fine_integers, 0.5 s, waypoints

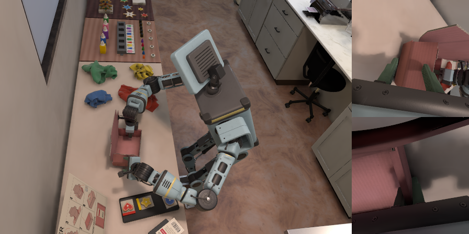R 537 -56 15, 0 0 -100, -22 -98 0, 9. L 595 201 108, 34 -66 -67, -15 -74 65, 54. Base. Camera 673 953 1382, -25 -61 -75, -97 23 13
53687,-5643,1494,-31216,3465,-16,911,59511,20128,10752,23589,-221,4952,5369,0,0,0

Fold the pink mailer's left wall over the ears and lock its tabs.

53664,-5642,398,-31238,3472,-7,654,59660,14557,8351,24743,-657,5280,6207,3,10,0
